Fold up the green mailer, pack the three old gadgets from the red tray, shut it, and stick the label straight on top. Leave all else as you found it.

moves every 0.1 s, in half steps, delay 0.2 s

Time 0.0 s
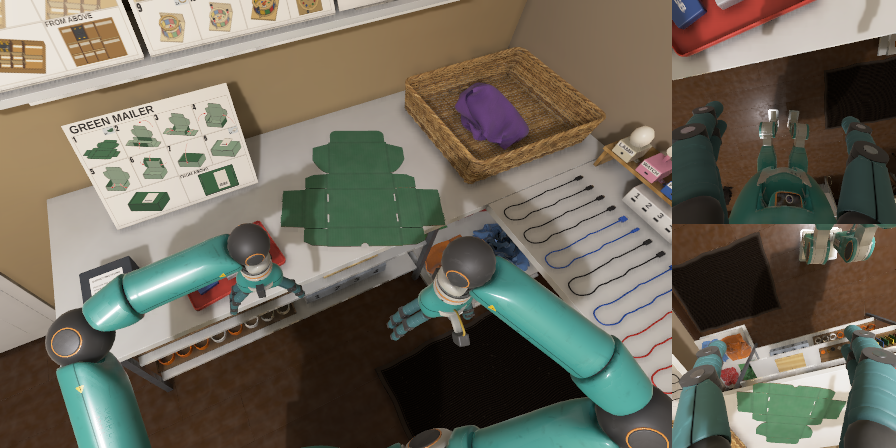C556 R547678310500600499402500481126t500425646i512574647m488574647e601642265 L464701334500600500598500519126t500575645i512426647m488426647e400656298

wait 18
R500496500t500501500i500499500m500499500 L500496500t500499500i500501500m500501500
R500480500t500509500i500491500m500491500 L500480500t500491500i500509500m500509500
R500468500t500512500i500488500m500488500e490492503 L500466500t500488500i500512500m500512500
R499476498t500511500i500489500m500489500e495496507 L500474500t500489500i500511500m500511500
Rt500508499i500490499m500490499 Lt500492500i500511500m500511500
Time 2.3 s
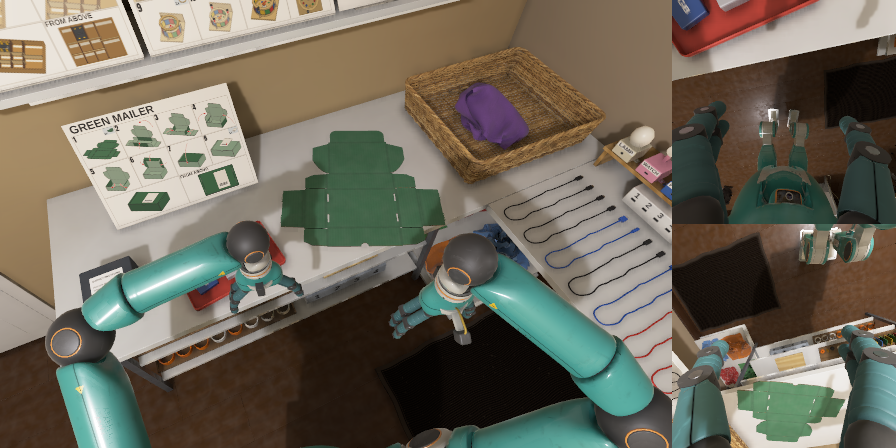C556 R547674310500600500402500481115t500433646i512565647m488565647e600641265 L464697333501600500598499519116t500567646i512434647m488434647e401654298

Rt500506500i500489500m500489500 Lt500493500i500511500m500511500
R500500500t500506500i500489500m500489500 Lt500494500i500511500m500511500
Rt500506500i500488500m500488500 Lt500494500i500511500m500511500
Rt500507500i500489496m500489496 Lt500494499i500511496m500511496
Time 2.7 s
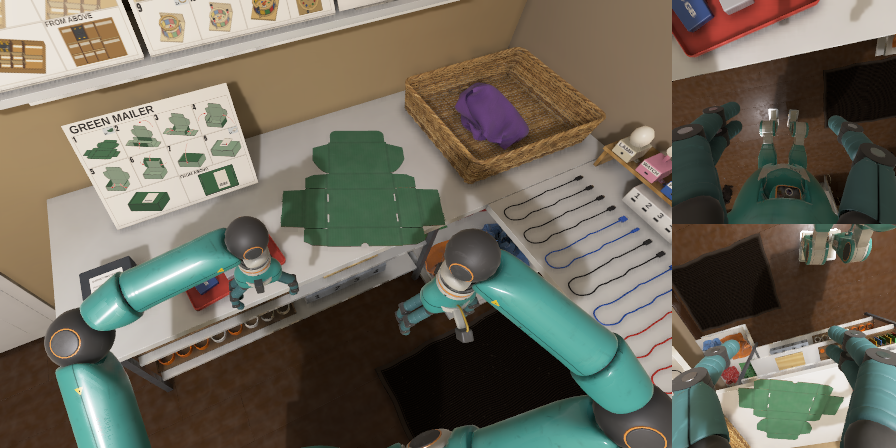C556 R547673310500600499402500481096t500441646i512554647m488554647e600641265 L464696334501600500598499519095t500558646i512446647m488446647e401654298

R500494500t500508499i500489491m500489491 L500496500t500493499i500511492m500511492
R502486499t500508500i500487485m500487485e494480488 L502486499t500492500i500513486m500513486e500500504
R501476497t500509497i500490488m500490488e493466481 L501474497t500491497i500510487m500510487e501494506
R499468498t500509493i500496493m500496493e493456481 L499466498t500491493i500504493m500504493e502484504
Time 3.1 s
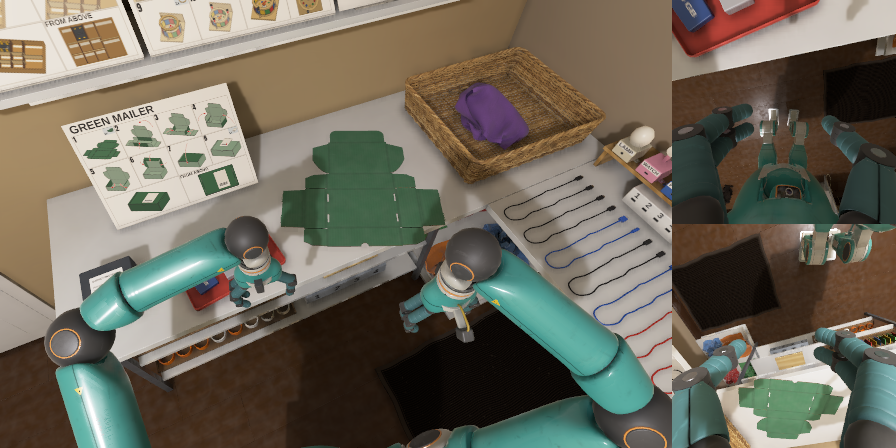C556 R547672310500600499402500481072t500450645i512539641m488539641e600641265 L464695334500600500598500519073t500551645i512461641m488461641e401654298

R500462500t500509490i500498497m500498497e491450482 L500462500t500491490i500502496m500502496e503476501
R500454500t500511487e488446481 L501454502t500489487i500501499m500501499e506470499
R500446500502500499500t500510495i500497498m500497498e485446483 L500446500503500501500t500490495i500503499m500503499e508468498
R500450500t500509500i500493497m500493497e487450484 L500450500t500491501i500508498m500508498e505468497
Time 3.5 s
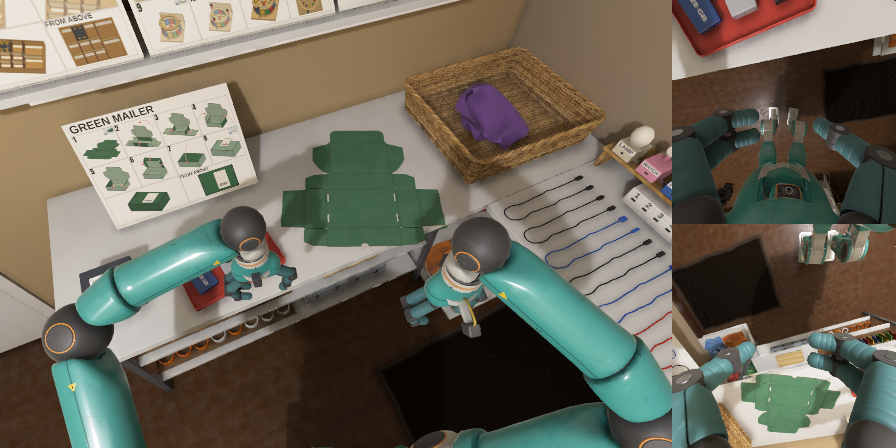C556 R548664310500600500402500481052t500462637i512531631m488531631e598631261 L464687333501600500598499519053t500538637i512468631m488468631e402650298

R499460498t500497501i500501500m500501500e492454488 L500458500500500500500t500503502i500500499m500500499e505468497
R500462500t500499497i500502501m500502501e492454488 L502462499t500501496i500498500m500498500e505466497
R501462502t500498495i500504502m500504502e493454490 L502462499t500502495e503466496
R500460500t500500497e493454490 L500460500t500500497e503464496
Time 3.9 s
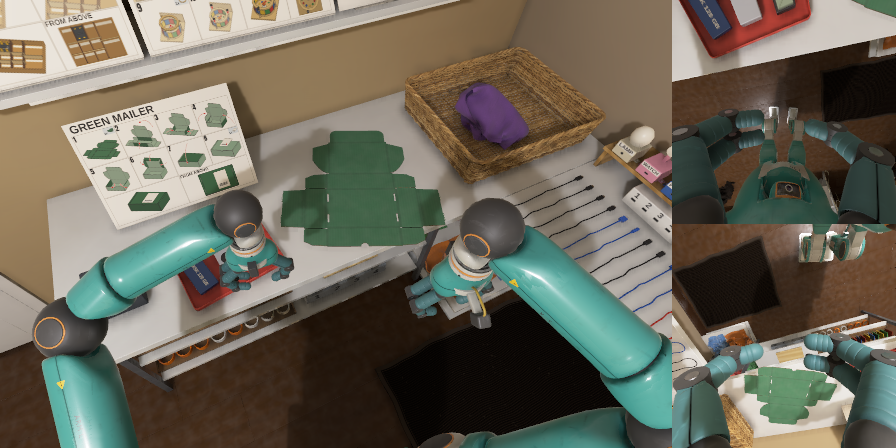C556 R547654310501600500402501481043t500468634i512528629m488528629e595620258 L464676333500600501598499519042t500532635i512472630m488472630e403643298

R500456500e493454490 L500456500t500500499e504462495
R500458500e495456491 L500458500t500500499e504464495
R499458498e496456493 L500456500e504462495
R499458498501500502500e498456492 L500458500e503462494
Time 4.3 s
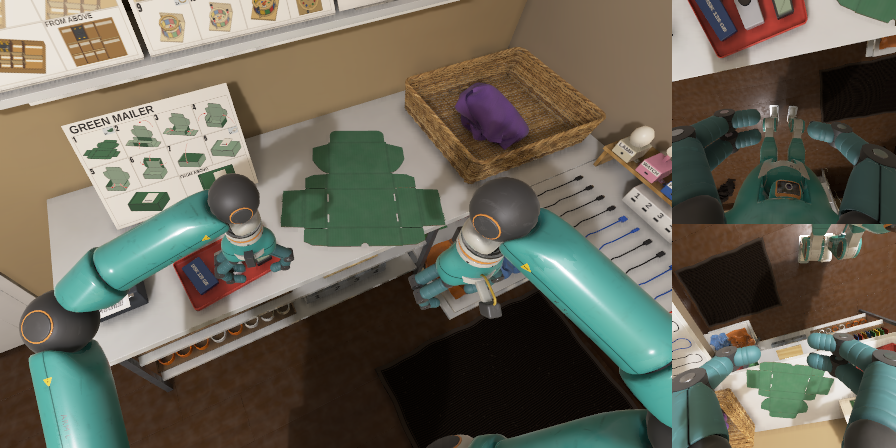C556 R548645310500600500402501481046t500468630i512531631m488531631e593610256 L465667333500600501598500519046t500532630i512469630m488469630e404635297

R500458500e498456492 L500458500e503460494
R502460499e497454495 L500460500503500501500e503460492
R501458497e497454495 L499458498e504458491
R499458498e496454493 L501456497e504458491
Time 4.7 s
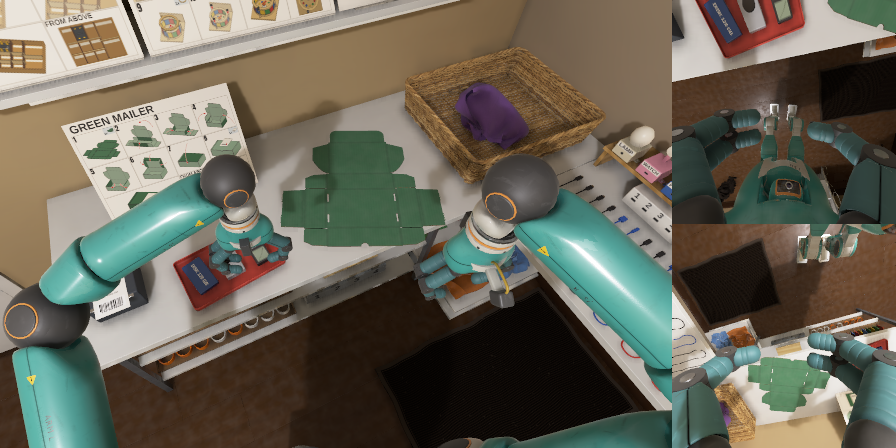C556 R548635310500600501402500481046t500468630i512531631m488531631e592600254 L465657333500600501598500519045t500532629i512469630m488469630e405626296

R500458500502500499500e496452493 L500456500e506458490
R500458500e498450492 L500458500e507456487
R500458500e498450492 L501458497e506454486
R502460499e498450492 L500460500e508454485
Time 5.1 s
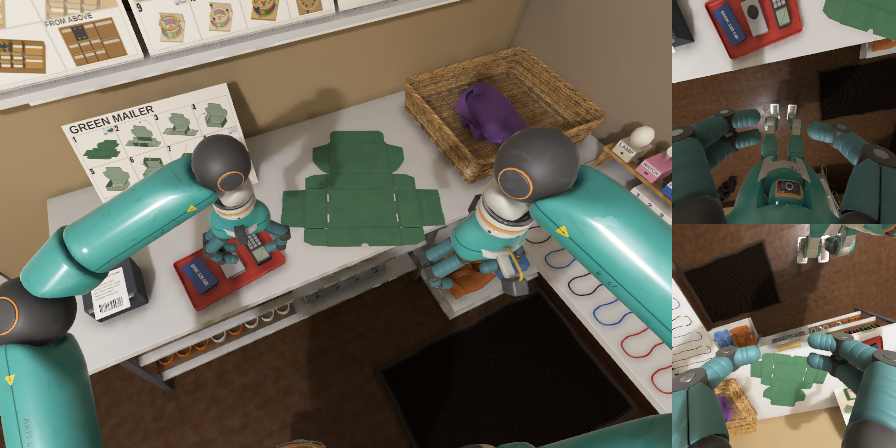C556 R548626309500600501402501481046t500468630i512531631m488531631e591589252 L465648333500600502598500519045t500532629i512469630m488469630e406617294

R501460497e498450492 L500460500e509456482
R500460500e498450492 L500460500e512456480
R499464503e497452495 L500464500e513458477
R499474503498500501500e495454496 L499476503e515464477
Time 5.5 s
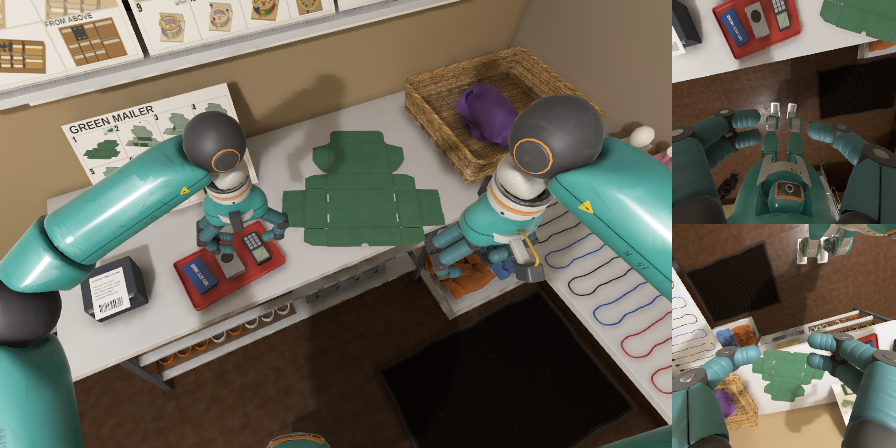C556 R548617309500600501402501481046t500468630i512531631m488531631e591578251 L465639333500600502598500519045t500532629i512469630m488469630e408607290

R500486504e495464498 L500488504497500499500e515476481
R499494507498500501500e496482505 L500498504e512492489
R499504507e498498510 L498510505
R500502504500500500500e503504505 L499504503500500500500
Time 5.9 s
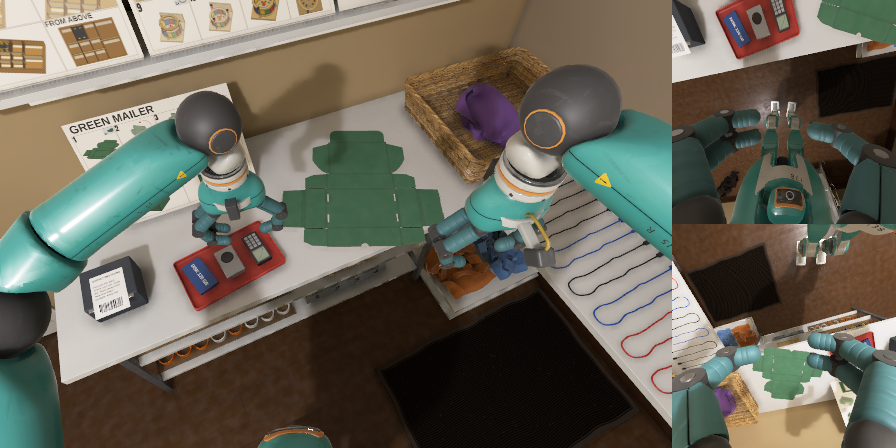C556 R548611309500600500402500481046t500468630i512531631m488531631e589568250 L465634333501600501598499519045t500532629i512469630m488469630e412599285

R500496500
hold
hold
hold
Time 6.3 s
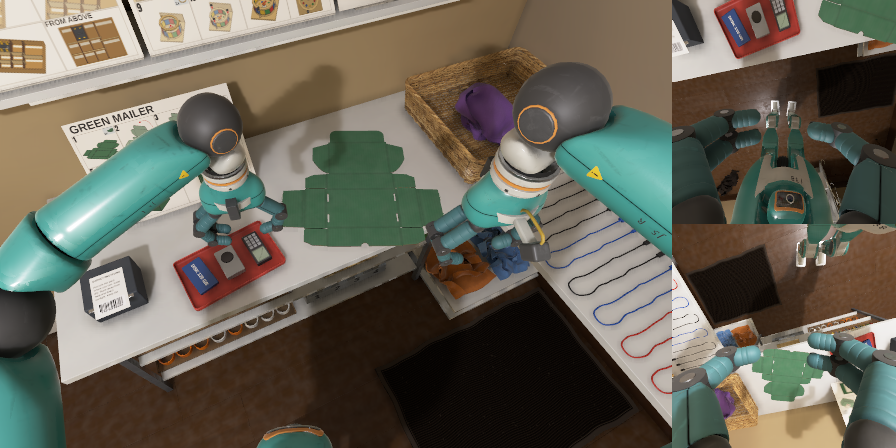C556 R547612311500600499402500481046t500468630i512531631m488531631e589568252 L464635334501600500598499519045t500532629i512469630m488469630e412600286

L502498499499500498500
L505498497498502496500
L510500493496504493500
L514502488496508488500e490500498
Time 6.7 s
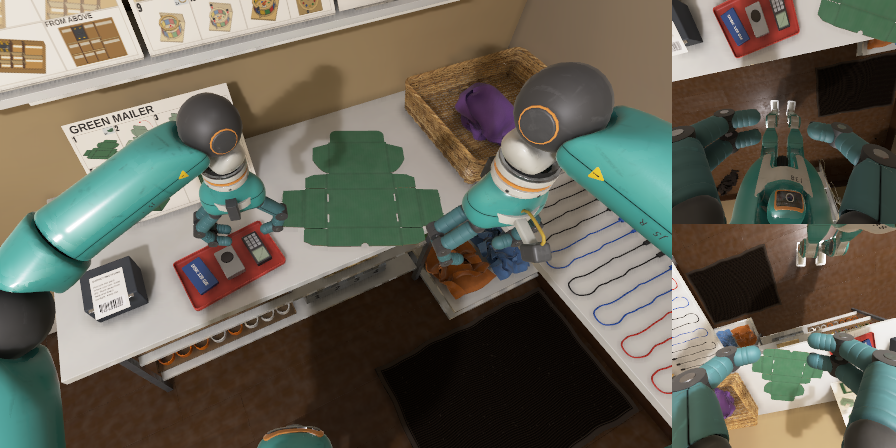C556 R547612311500600499402500481046t500468630i512531631m488531631e589568251 L465635333502600499598499519045t500532629i512469630m488469630e412600286

L518504486494510485500e487498496
L521502484493510481500e484504495
L526500480492510475500e482504496
L531500477490512472500e479506495
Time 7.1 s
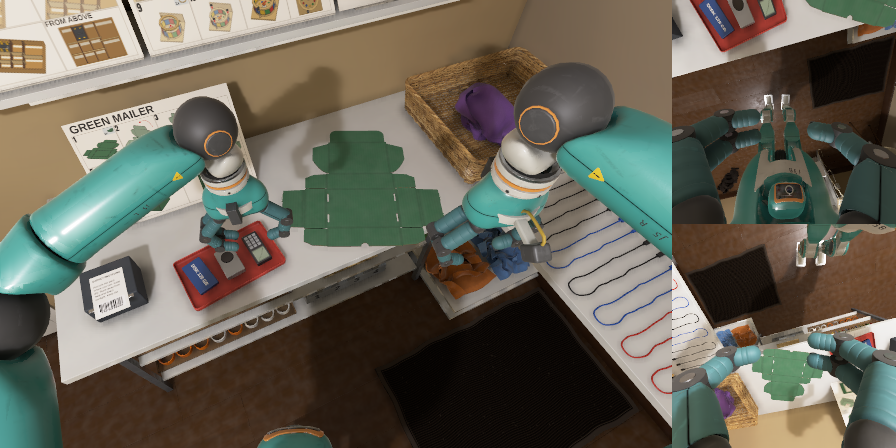C556 R547612310500600499402500481046t500468630i512531631m488531631e589568251 L468636331511599495599490513045t500532629i512469630m488469630e410601286

L532498474489512470500e479508495
L534494471489512465500e475510495
L538484469489512461500e473508491
L539480466487512457500e472510494
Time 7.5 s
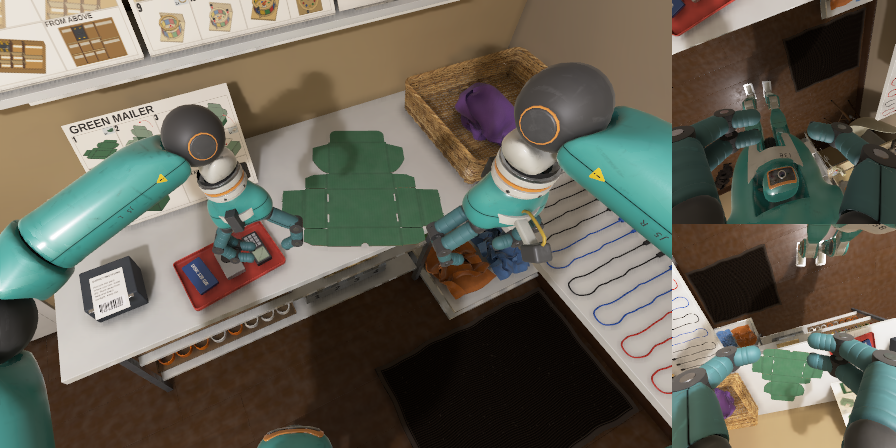C556 R547612310500600499402500481046t500468630i512531631m488531631e589568251 L476636326531594486595469506046t500532629i512469630m488469630e406602285

L539470466485510454500e470508491
L537466467484506452500e468514490
L534454471485502449500e467514488
L530448475484498447500e464516487
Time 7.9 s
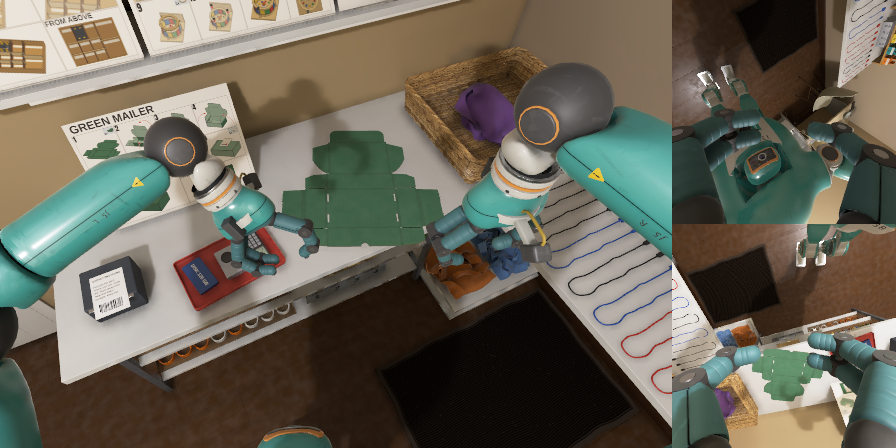C556 R547612310500600499402500481046t500468630i512531631m488531631e589568252 L485630318558577474580440503046t500532629i512469630m488469630e400604283

L525440483483494446500e463516485
L520432492480490445500e465514484
L513428503479484446500e464516483
L504426516477476447500e461520482
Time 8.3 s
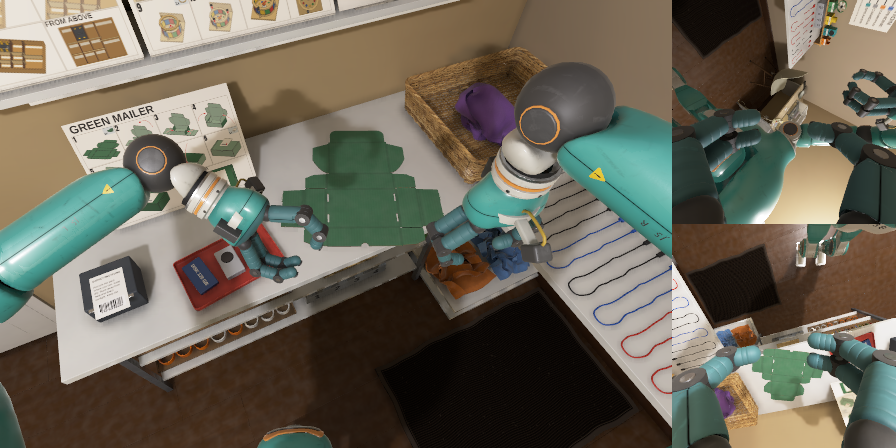C556 R547612310500600499402500481046t500468630i512531631m488531631e589568251 L492617313584545469551415513046t500532629i512469630m488469630e393607280

L496424531472470447500e462520479
L488430547464464449500e466522482
L479442565455458453500e466526482
L472460580448454460500e469532484
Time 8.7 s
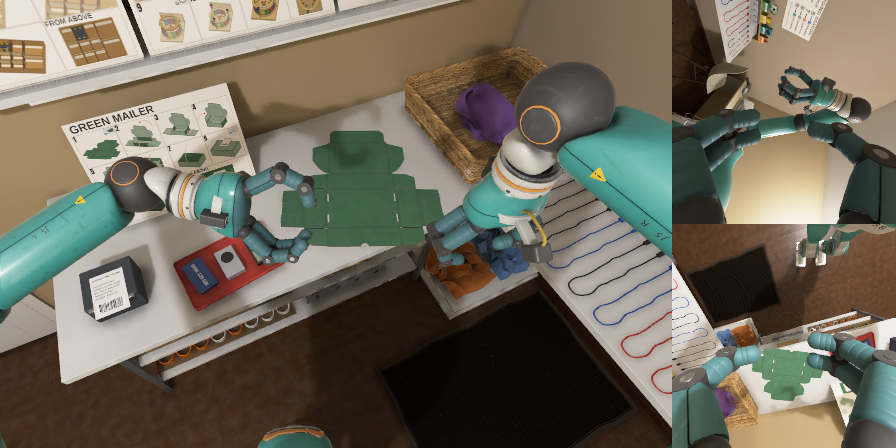C556 R547612310500600500402500481046t500468630i512531631m488531631e589568251 L492598320599498486503408539046t500532629i512469630m488469630e384611275

L468478586440454466500e476534488
L466500587433456471500e479534490
L466526583429460476500
L464546577426464480500
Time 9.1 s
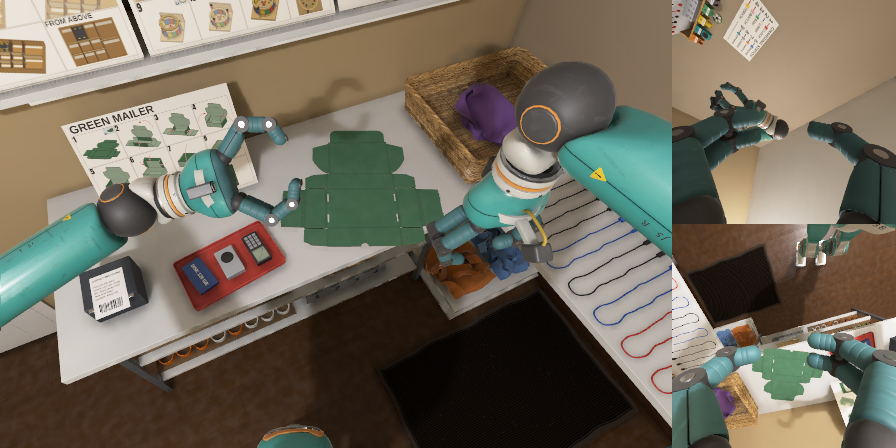C556 R547612310500600500402500481046t500468630i512531631m488531631e589568251 L486592337594475522467432566046t500532629i512469630m488469630e379616273

L463562569426466484500
L462580558426466489500
L460594545426468491500e491528496
L458604531427468495500e493526495
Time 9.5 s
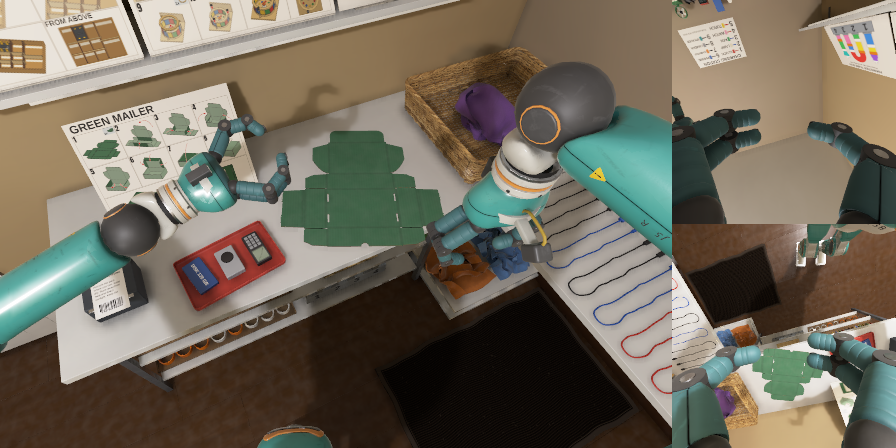C556 R547612310500600500402500481046t500468630i512531631m488531631e589568251 L477606356578488561438487577046t500532629i512469630m488469630e376625271

L456614519430470500500e492522493
L454614503435472505500e492516493
L452620489434472507500e492516493
L452614473436474511500e494512492
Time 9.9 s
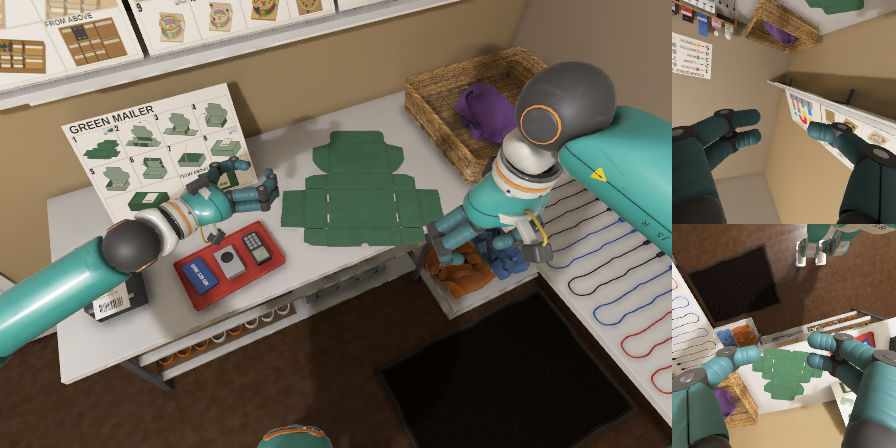C556 R547612310500600499402500481046t500468630i512531631m488531631e589568251 L467631360563523574422526558046t500532629i512469630m488469630e374630270

L451606462439476513500e494508492
L452604451442478514500e494508492
L452596442446480517500e493508495
L452584437448482518500e495506494
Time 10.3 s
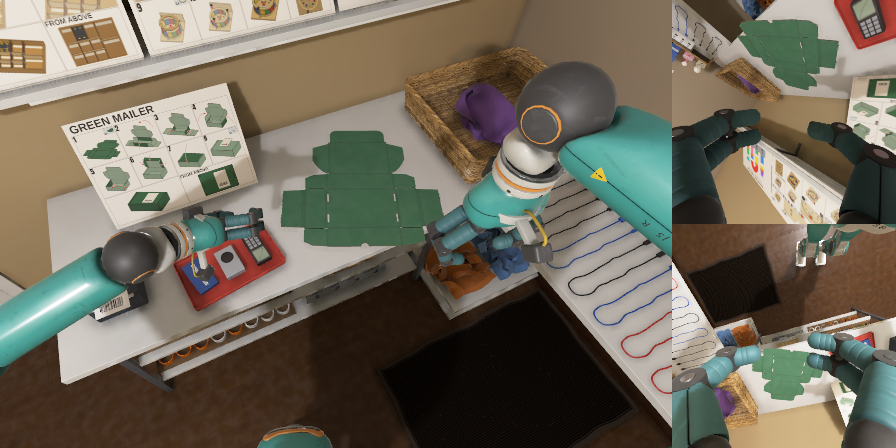C556 R547612310500600499402500481046t500468630i512531631m488531631e589568251 L456656352547560565412539527046t500532629i512469630m488469630e372633268

L454574434451484519500e495506496
L455558431456486519500e495502496
L458554432457488518500e495506496
L461542434461490516500e497504495
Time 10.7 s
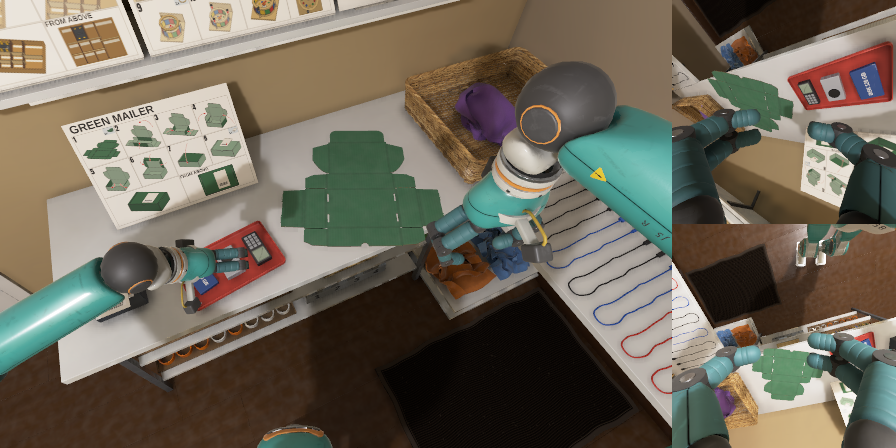C556 R547612310500600499402500481046t500468630i512531631m488531631e589568251 L445674337531585542406533502046t500532629i512469630m488469630e370635266

L463532438465492516500e498504496
L468528442470494516500e498504496
L472522449473494514500e499504498
L475514457477494512500e499502498
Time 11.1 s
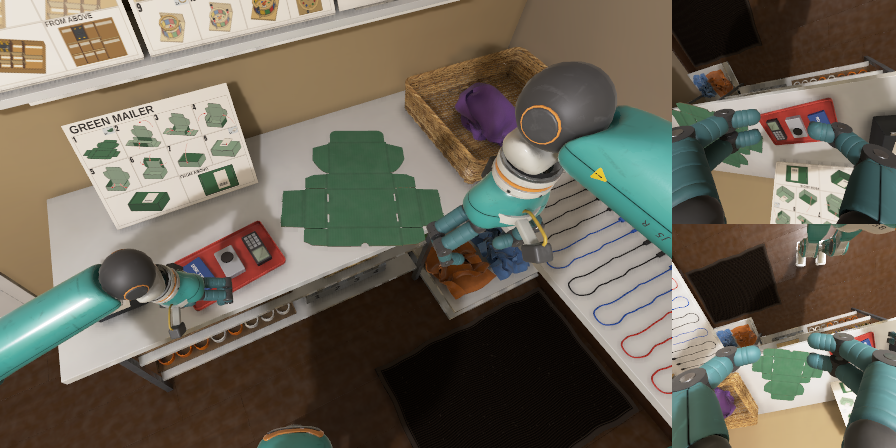C556 R547612310500600499402500481046t500468630i512531631m488531631e589568251 L437682322518596520403521488046t500532629i512469630m488469630e369636264

L478512462480496510500e497504499
L483508471484498508500e497502499
L488504477488498506500
L493502486493500504500
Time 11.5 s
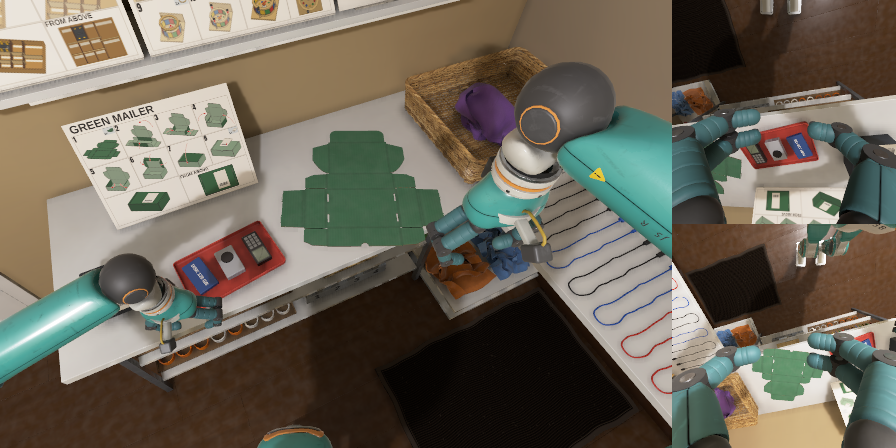C556 R547612310500600499402500481046t500468630i512531631m488531631e589568251 L433685314511599507402512483046t500532629i512469630m488469630e369636264

L495502491496500502500
hold
hold
hold
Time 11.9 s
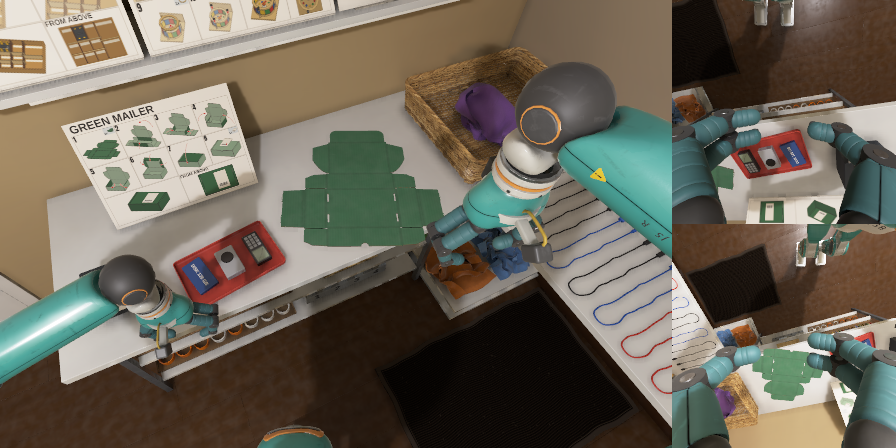C556 R547612310500600500402500481046t500468630i512531631m488531631e589568251 L431686311509600502402509482046t500532629i512469630m488469630e368636264

hold
R497502499500498504500
R492504497498496510500
R487504497498496514500e510504497
R481504498499494521500e511504494
R477504499499492528500e518510495
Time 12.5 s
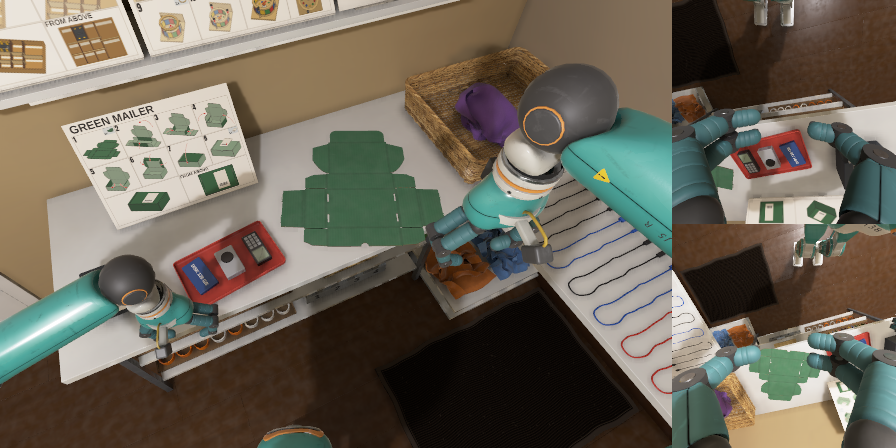C556 R546612310497600499402497480046t500468630i512531631m488531631e590569251 L431686311509600502402509482046t500532629i512469630m488469630e368636264

R472504499499490532500e524516499
R468500499500490538500e529518496
R462492497501490545500e531520495
R459486499502490551500e534524496
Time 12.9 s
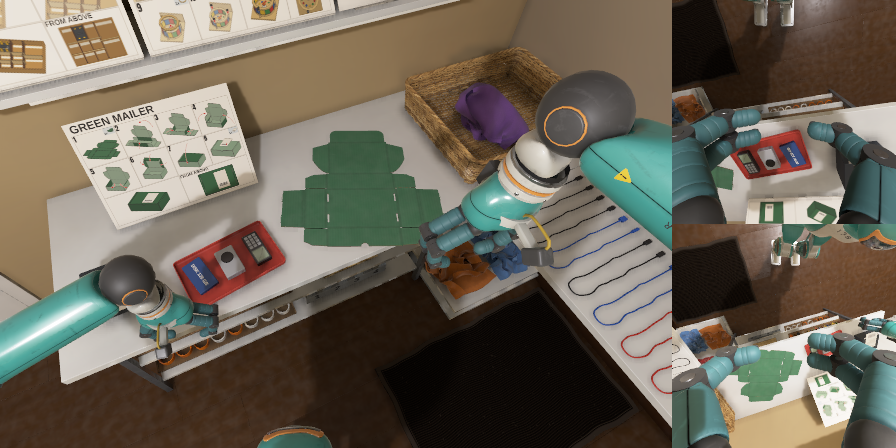C556 R541613310478597497406478474046t500468630i512531631m488531631e594571251 L431686311509600502402509482046t500532629i512469630m488469630e368636264

R456480502502492555500e538530499
R456468507504494559500e540534499
R460460510505498563500e542538498
R464450514505502567500e543542500
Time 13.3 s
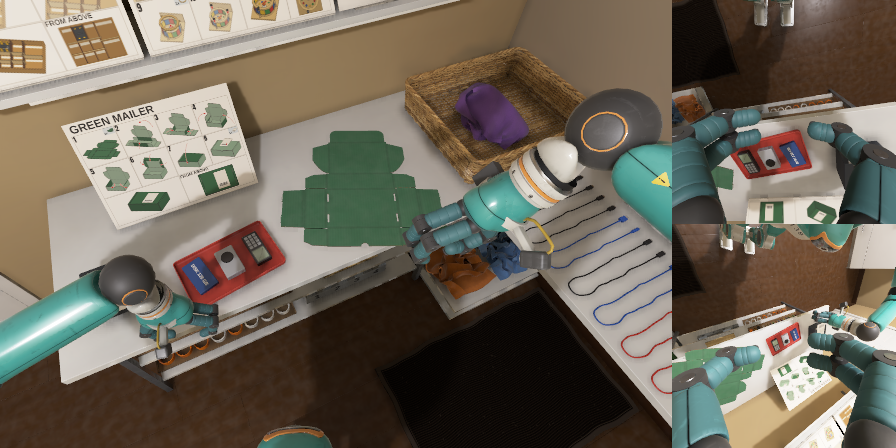C556 R530609310439579495426441468046t500468630i512531631m488531631e603578250 L431686311509600502402509482046t500532629i512469630m488469630e368636264

R474442520504506568500e542546503
R484436531503512571500e541550506
R497436542499516572500e541556510
R510438554496522570500e539560514
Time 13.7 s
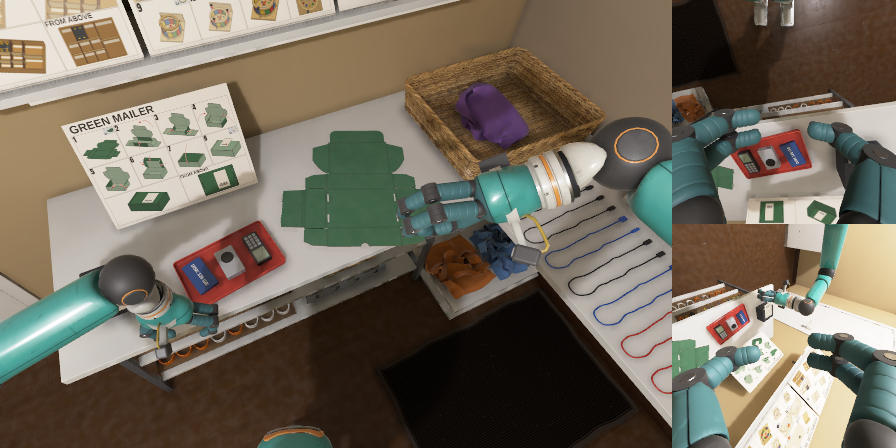C556 R522598312411546498457416466046t500468630i512531631m488531631e610585250 L431686311509600502402509482046t500532629i512469630m488469630e368636264

R521448563489528566500e537564515
R533464573483532563500e532566519
R540482581476534558500e529568521
R539510588468534551500e523570527
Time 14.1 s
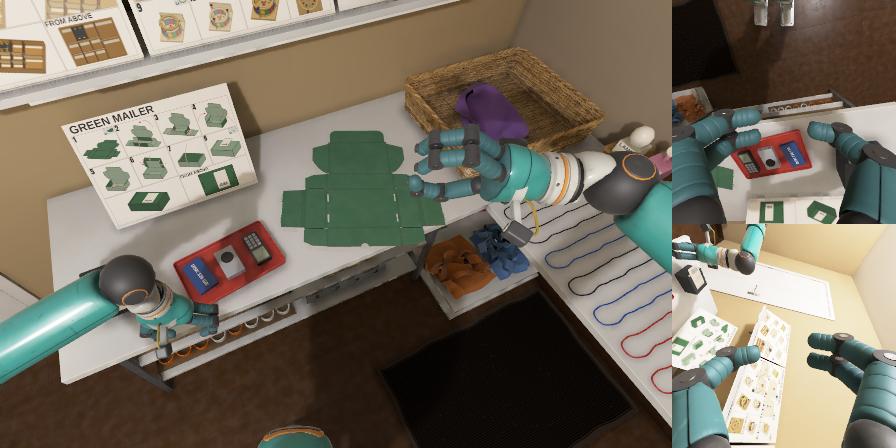C556 R523584324401496513500403474046t500468630i512531631m488531631e618597253 L431686311509600502402509482046t500532629i512469630m488469630e368636264

R531542590459532542500e518572531
R517568586452528534500e512574536
R497592573445520524500e508570537
R478626561438514512500e498574544
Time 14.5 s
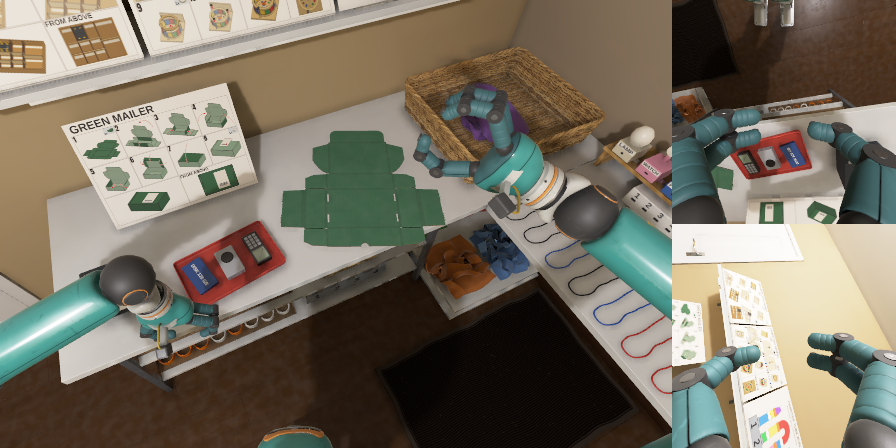C556 R531585344415468542532406494046t500468630i512531631m488531631e623612258 L431686311509600501402509482046t500532629i512469630m488469630e368636264

R454646542439506496500e491572548
R438650519448498478500e485562546
R437642504463492463500e481548546
R443628494477488451500e477534543
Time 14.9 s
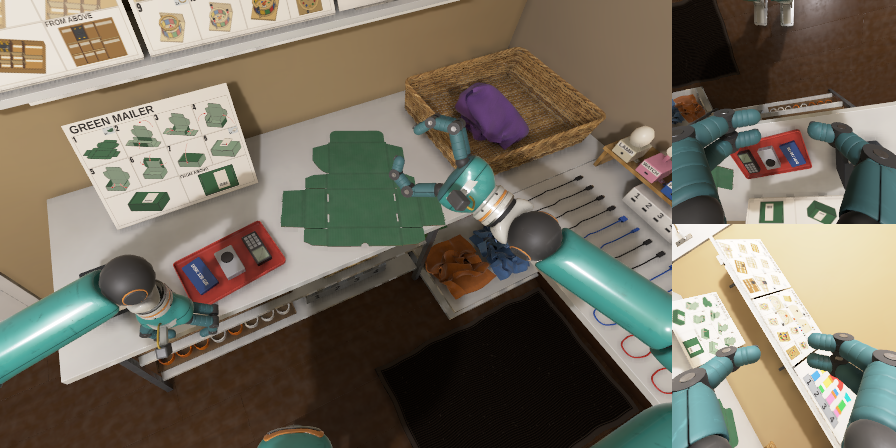C556 R526611357423485561540413529046t500468630i512531631m488531631e623628268 L431686311509600502402509482046t500532629i512469630m488469630e369636264

R451614487487484444500e475524542
R459610483491480439500e473522543 L500502500
R466604477496474439500e471518544
R472594472496470441500e468514543
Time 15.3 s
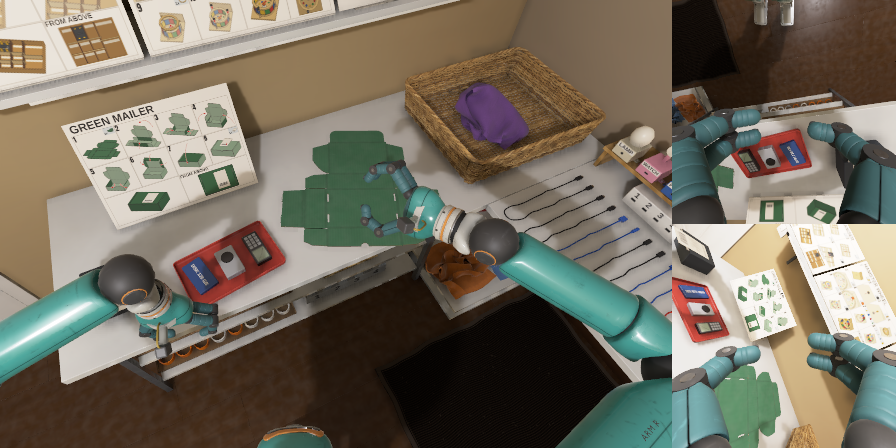C556 R513641355419524554507413548046t500468630i512531631m488531631e618637277 L431685311509600502402509482046t500532629i512469630m488469630e369636263

R477586465496468444500e468510542
R483574459497464447500e467506540
R490570458498462449500e467506540
R497560459498462452500e466502538
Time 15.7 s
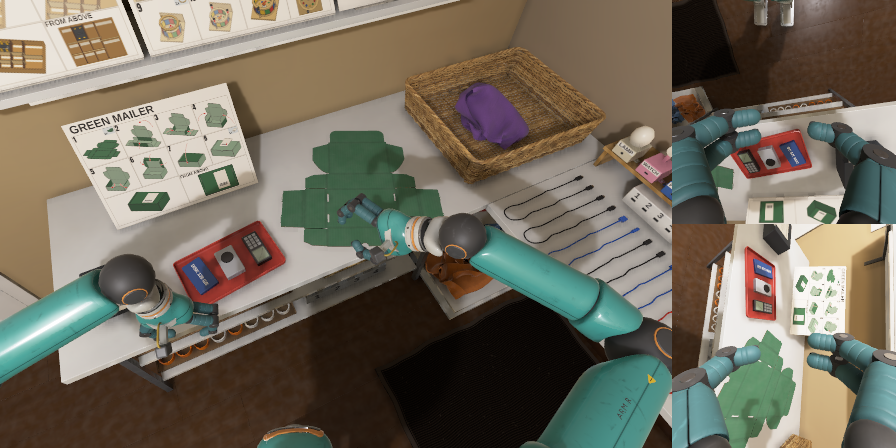C556 R507663349428559537459421545046t500468630i512531631m488531631e611640287 L431685311509600502402509482046t500532629i512469630m488469630e369636263

R501550459498462454500e464498535
R505540461498462456500e465496532
R508534464498464461500e466496529
R513528469497466463500e469498527
